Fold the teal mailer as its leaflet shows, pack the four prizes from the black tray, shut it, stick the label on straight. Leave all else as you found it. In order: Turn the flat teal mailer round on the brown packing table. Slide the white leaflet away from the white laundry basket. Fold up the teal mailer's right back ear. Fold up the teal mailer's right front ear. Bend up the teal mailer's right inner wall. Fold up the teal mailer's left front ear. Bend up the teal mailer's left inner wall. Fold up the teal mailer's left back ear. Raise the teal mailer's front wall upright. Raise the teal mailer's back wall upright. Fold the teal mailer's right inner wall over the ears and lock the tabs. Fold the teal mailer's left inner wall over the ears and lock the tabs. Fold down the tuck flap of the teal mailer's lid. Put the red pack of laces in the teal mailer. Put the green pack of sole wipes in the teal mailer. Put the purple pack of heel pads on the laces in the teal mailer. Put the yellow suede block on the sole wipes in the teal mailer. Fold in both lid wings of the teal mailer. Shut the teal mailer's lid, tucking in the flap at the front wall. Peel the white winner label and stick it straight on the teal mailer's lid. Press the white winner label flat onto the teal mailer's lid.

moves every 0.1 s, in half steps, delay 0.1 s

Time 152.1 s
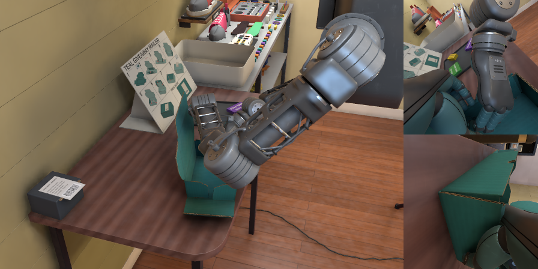C532 R501717567420556523483515403005t515538623i521558624m504557625r487555620e621654609 L501702558493600500488499401047t514484625i521422625m504422625r487422622e514642446

R503512499501498509500t496511495i500498499 L501508496
Rt496511496r501500500
Rt496511496m501498499
Ri500498500 L501508496
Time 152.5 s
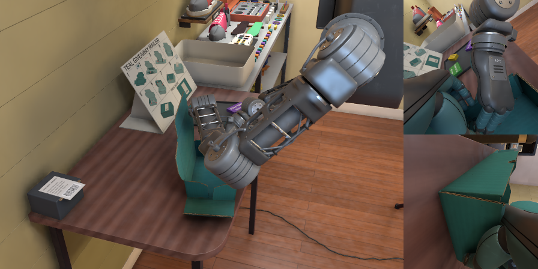C532 R501718567421556522483515403005t514537623i521559624m504557625r488556620e621654609 L501703558493600501489500401047t514484625i521423625m504422625r487422622e515642446

Rt497510497 L501512496i500499501
Rm500498500r499500500 L501516496
L500520494i500498501
L501524492i500497501
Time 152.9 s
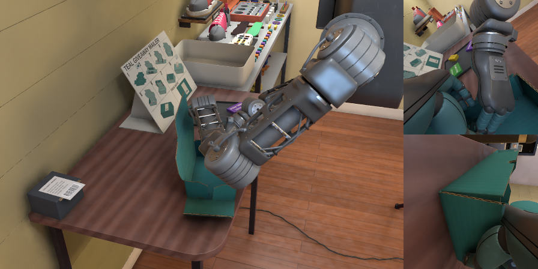C532 R501718567420556523483515403006t514538624i521559624m505558625r488556620e621654609 L501703559493600502489501401046t514484625i521425625m504422625r487422622e515642446

L501528490i500496501
Rt497510496r500501501 L502530488i500495501
Li499494501
L502530488i499493501
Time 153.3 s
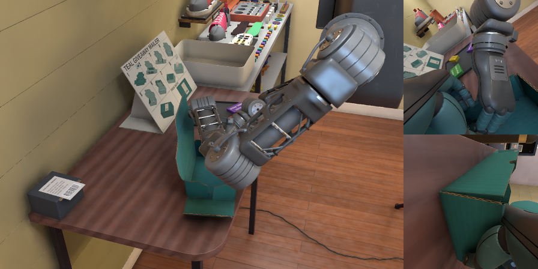C532 R501718567420556523483515403006t514538624i521559624m504558625r487557621e621654609 L501703559494600504488503401045t514484625i521426625m504422625r487422622e515642446

Li499493501
Li500492502
Li500491502
Rt499510497i500497499
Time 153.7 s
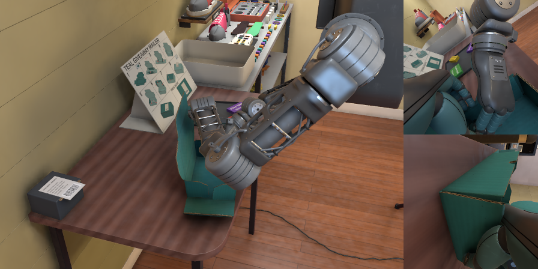C532 R501718567420556522483515403006t514538623i521559624m504558625r487557621e621654609 L501703559494600504488503401046t514484625i521425625m504422625r487422622e515642446

Li500490501
hold
R503512497 L502530488i500490501
R505514497501500511500 L500532485i500490501
